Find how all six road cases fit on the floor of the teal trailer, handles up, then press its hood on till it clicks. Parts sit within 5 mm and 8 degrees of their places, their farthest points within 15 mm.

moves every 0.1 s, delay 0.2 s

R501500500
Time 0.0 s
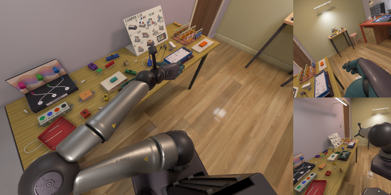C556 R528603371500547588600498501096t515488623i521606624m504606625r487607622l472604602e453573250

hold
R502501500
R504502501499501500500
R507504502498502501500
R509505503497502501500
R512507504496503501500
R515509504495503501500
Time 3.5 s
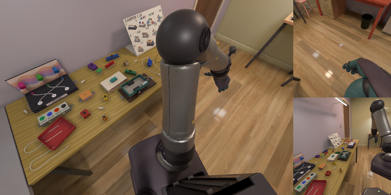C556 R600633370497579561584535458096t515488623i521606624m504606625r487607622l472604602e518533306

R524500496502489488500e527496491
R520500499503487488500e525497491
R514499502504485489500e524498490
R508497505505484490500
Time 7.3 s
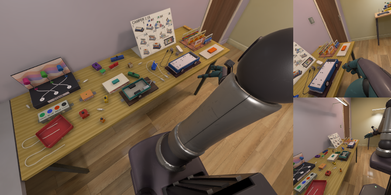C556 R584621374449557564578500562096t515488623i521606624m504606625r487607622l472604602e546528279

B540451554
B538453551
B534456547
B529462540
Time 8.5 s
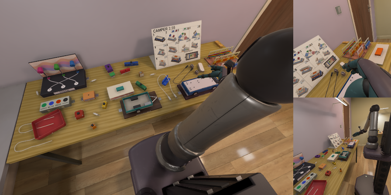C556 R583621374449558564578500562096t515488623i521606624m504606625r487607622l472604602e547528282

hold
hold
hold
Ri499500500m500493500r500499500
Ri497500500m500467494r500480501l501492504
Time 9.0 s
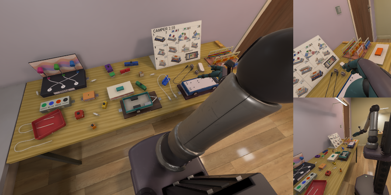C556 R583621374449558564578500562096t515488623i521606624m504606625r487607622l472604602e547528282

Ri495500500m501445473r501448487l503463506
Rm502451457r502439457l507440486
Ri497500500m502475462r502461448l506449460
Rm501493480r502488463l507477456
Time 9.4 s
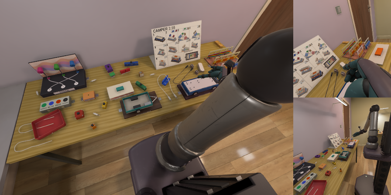C556 R583621374449558564578500562078t515488623i517605624m505558607r488565615l473577609e547528282

Rm500498493r501499489l501496476
Rm500499495r500500498l500500492
R499500500t500505501i500491501m500500496r500500497l500501495
R494501499500498500500t500512501i500484501
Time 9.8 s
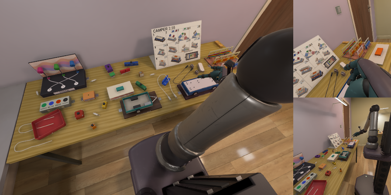C556 R583621374449558564578500562071t515488623i515605624m506543578r490540570l479538564e547528282

R486502498500495500500t500515501i500485501
R476504498500492500500t500513500i500487500
R466506497500489500500t500512500i500487500
R455508496500485500500t500513500i500488500
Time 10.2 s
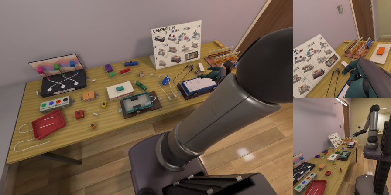C556 R581621373447558562576500565049t515502624i515588625m506544574r490540566l479539560e547528282

R447509495500482500500t500512500i500488500
R441511495500481500500t500510500i500489500
R438512495500480500500t500509500i500495500
R437512495500479500500t500509500i500496500
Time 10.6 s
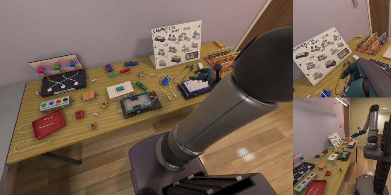C556 R565624372437558552563500577026t515517624i515573625m506543574r490540566l479539560e546528282

R437511495500479500500t501505499i501491498m500500499r500501499l500500499
R437511495500479500500t500503500i500498500m500500501r500501500l500499500
R437512495500480501500t500507499i500493499m500500499r500500499l500500499e508503510
R437512494500482501500t501516496i502487496m500500497r500500497l500500498
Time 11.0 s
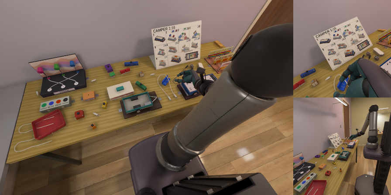C556 R542628370426558535542500591013t516526624i516564625m506543574r490540566l479539559e546528284

R437512493500485500500t499499500i499503500m500500501r500500501l500500501
R437512493500488500500m500500502l500500501
R436512493500490500500r500500502
R437513492500491500500t500497501
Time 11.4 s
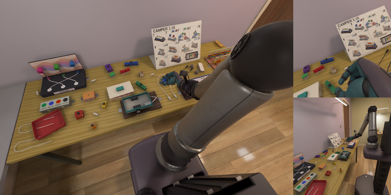C556 R520633367420558518523500597004t515532623i516561624m506543573r490540565l479539559e548529288

R437513491500491500500
R437514491500491500500
R437514491500491500500
R437514490500491500500
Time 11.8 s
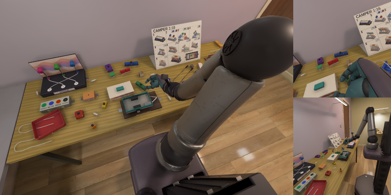C556 R497637364419558509511500599013t515527624i515566625m506543575r490540566l478539559e547530295

R437514489500491500500
R437514489500491500500
R437514489500491500500
R438513488500491500500
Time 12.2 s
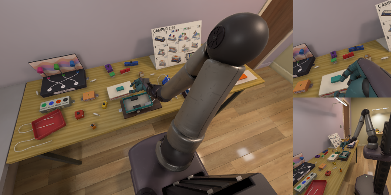C556 R475642360418558500500500600013t515527624i515566625m506543575r490540566l478539559e545534307

R438513486500491500500
R438513485500491500500
R438513485500491500500
R438512484500491500500
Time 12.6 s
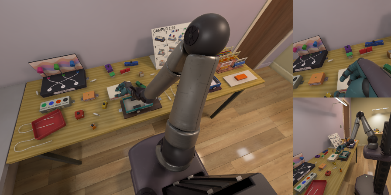C556 R453647356419558491489500599013t515527624i515566625m506543575r490540566l478539559e536540320

R439512483500491500500
R439512481500491500500
R440513481500491500500
R442514482500491501500
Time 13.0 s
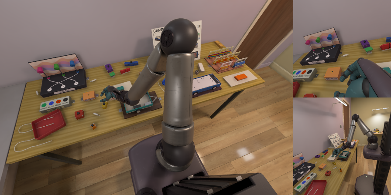C556 R431652350420558482478501598013t515527624i515566625m506543575r490540566l478539559e523546329

R445515483501491501500
R453516484501492500500
R462516487500494500500
R473514490500496500500
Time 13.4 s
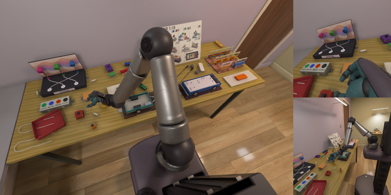C556 R411657343423557473467500594013t515527624i515566625m506543575r490540566l478539559e509554334

R483511493500497500500
R491506496
hold
hold
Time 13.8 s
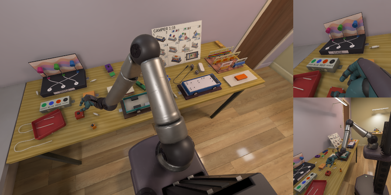C556 R401662339425558469462500592013t515527624i515566625m506543575r490540566l478539559e500561337

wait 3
R502498499
hold
R502498499
hold
hold
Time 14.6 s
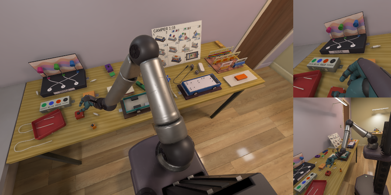C556 R401663339425558469462500592013t515527624i515566625m506543575r490540566l478539559e499561337

R498502497
R494506494
R489510492500500501500
R488513492
R489514492
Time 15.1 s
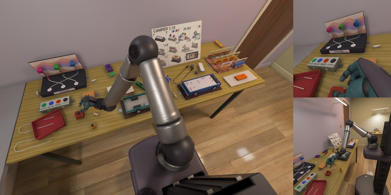C556 R400663339425558469462500592013t515527624i515566625m506543575r490540566l478539559e498562337

R491514493
R494512495
R497509497
R499505499
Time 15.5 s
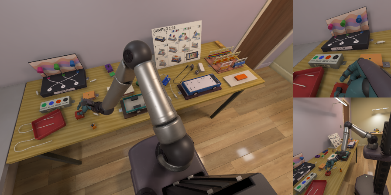C556 R396668336424557468462500592013t515527624i515566625m506543575r490540566l478539559e493567338

hold
hold
Rt500506500i500497501
hold
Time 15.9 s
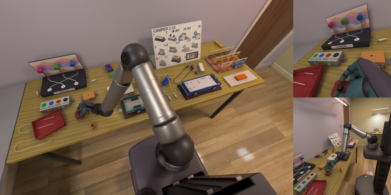C556 R394671335424557469462500592013t515527624i515566625m506543575r490540566l478539559e491570338

Rt500506500i500495500
R501499499t500505500i501493500
Rt500505500i501493500
Rt500505500i501494500
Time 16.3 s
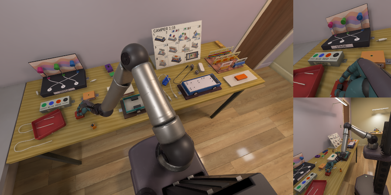C556 R394671335424557469462500592006t515533625i515563626m506543574r490540566l478539559e491570338

Rt500503499i500496499
Rt500508497i501491497m500500498r500500498l501500499
Rt501513495i502486494m500500497r500500497l501500497
Rt502515494i503485494m500500497
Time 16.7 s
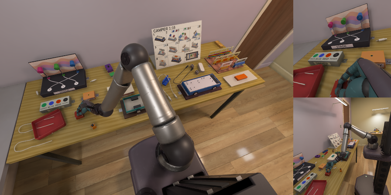C556 R394671335424557469462500592001t515535625i516559626m506543574r490540566l478539559e491570338

Rt502516495m500500497r500500497l501500497
Rm500500497r500500497
Rm500500497l500500498
Rm500500497r500500497l500500498
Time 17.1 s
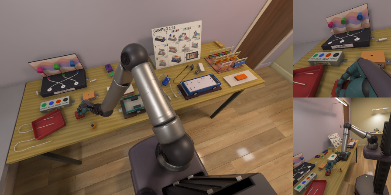C556 R394671335424557469462500592000t515536624i517557626m506544571r491540563l479539556e491570338

hold
Rm500500497r499500497l500501498
R501498500
R501493500t502515495m500500497r500501498l500501498
R501485499
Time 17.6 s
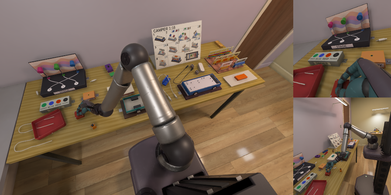C556 R394671335424557469462500592000t515536624i517558626m506544566r490540558l479540553e491570338

R502474499
R505464499m500501499r499501499l500501499
R516457501500501500500
R529456503
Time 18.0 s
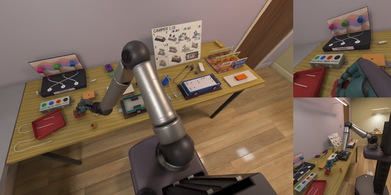C556 R395665335424557469462500592000t515536624i517558626m506544564r490541557l479541551e492566337

R545462505499502500500r500502499
R555471505499502500500
R562481506499503500500
R564488506
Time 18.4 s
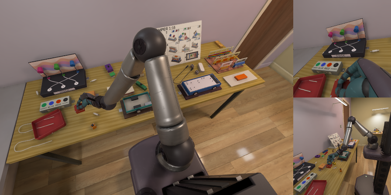C556 R405651337424557470464501593000t515536624i517558626m506545563r490543556l478542551e503553331

R565493506499502500500e548484490
R566496506499502499500e548487489
R566498506499502499500e549490488
R566499506499502500500
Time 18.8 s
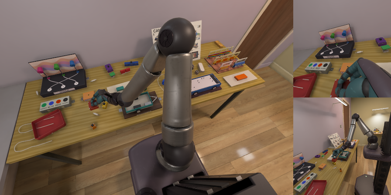C556 R427647339423557472467502594000t515536624i517558626m506545563r490543555l478542551e521545327

R566501507499502500500
R566502506499503500500
R564504506
R561506505500502500500
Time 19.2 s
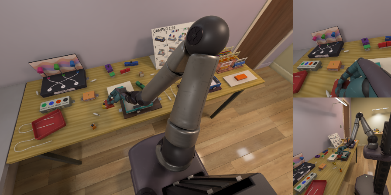C556 R450647342423558473469503595000t515536624i517558626m506545563r490543555l478542551e538542323

R552509505500502500500t503515495
R542512503
R526515502
R513515501
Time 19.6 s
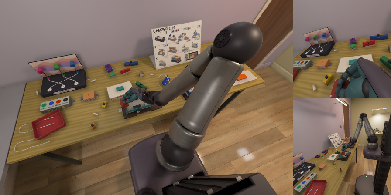C556 R470650345422557476472503596000t516536624i517558626m506545563r490543555l478542551e555543318

R504511500
hold
hold
hold
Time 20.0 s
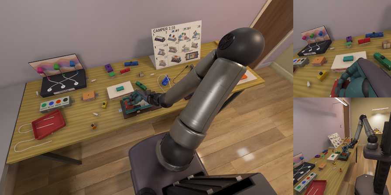C556 R475655345422557476472503596000t516536624i517558626m506545563r490543555l478542551e560547320

hold
hold
hold
R499500499
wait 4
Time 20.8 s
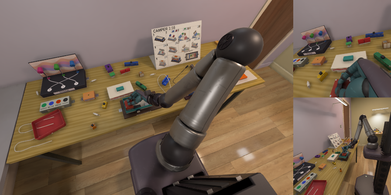C556 R475655345422558476472503596000t516536624i517558626m506545563r490543555l478542551e560548321

R500502499500500499500
R500504499500499499500
R500505499
R500506499
R500506499
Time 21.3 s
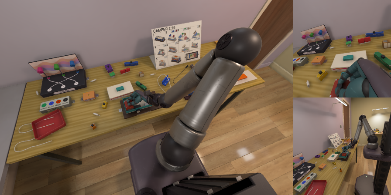C556 R474656345422558475472503596000t516536624i517558626m506545563r490543555l478542551e560548321

R500506499
R500505498
R500505498
R500505498
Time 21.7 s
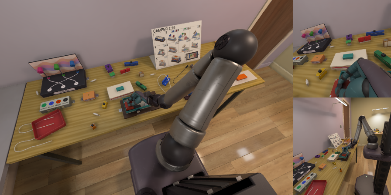C556 R474658345423558475472503596000t516536624i517558626m506545563r490543555l478542551e561550324

R500505498t503515495
R500505498
R500505498
R500506499
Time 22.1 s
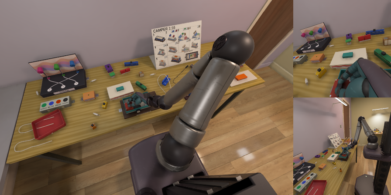C556 R474660344423558475472503596000t516536625i517558626m506545563r490543555l478542551e561552326

R500506499
hold
hold
hold
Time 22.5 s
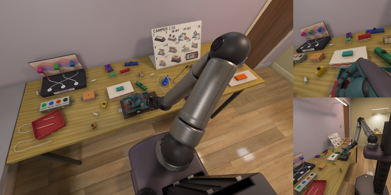C556 R474662344423558475472503596000t516536625i517558626m506545563r490543555l478542551e561554328

Rt503513496i501489496
R500500499t501505499i500496499
Rt500499500i500501500
Rt500497500i500503500
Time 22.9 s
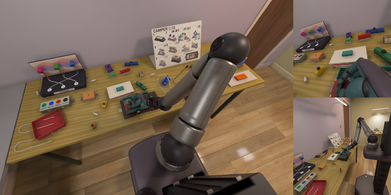C556 R474662344423558475472503596000t516536625i516558626m506545563r490543555l478542551e561555329

Rt500495500i500504500
Rt500495500i499504500m500501503r500499502l500499501
Rt499497500m500500505r500498506l500498505
Rm500497506r500499504l500499504
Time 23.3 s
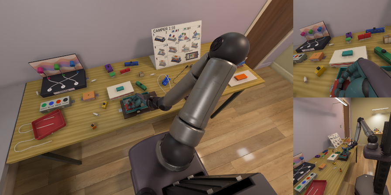C556 R474662344423558475472503596006t516532625i516562626m506545563r490543556l478542551e561555329

Ri499501500m500499506r500499506l501499506
Rm500501504r500499505
Rm500501503r500499505l501499504
Rm500500502r500500502
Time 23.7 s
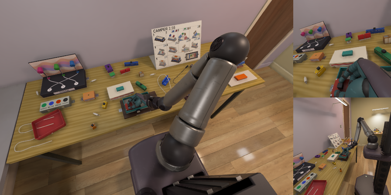C556 R474662344423558475472503596008t515530625i516563626m506543571r490541562l478539557e561555329

Ri499501500r500500501l500500501
Rm500500502
Rt500499499i498503499
R501494499t500499500
R500487499t500497500i499505500
R494476497501497499500
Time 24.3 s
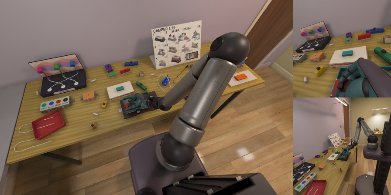C556 R474662344423558475472503596009t515529624i515564625m507544574r490540566l479539560e561555329

R486469494501493499500i500501501
R472470488501490499500
R458475482501488499500
R446483478501486499500
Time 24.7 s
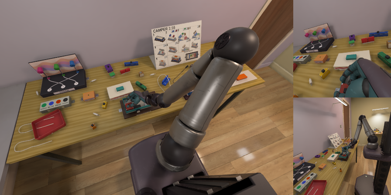C556 R471654343424559472467503594014t515527624i515568626m507544575r490540566l479539560e559548322

R440490476502485499500
R438498474502485499500
R438504473502485499500
R442512473502486499500
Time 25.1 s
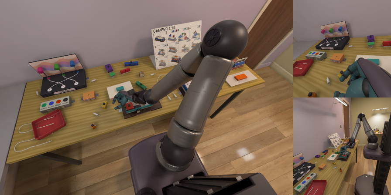C556 R453649335431561461452502588014t515527624i515567626m507544575r490540566l479539560e549544322

R447519475502486499500
R457525478502488499500
R468527482502490499500
R481525487502493499500
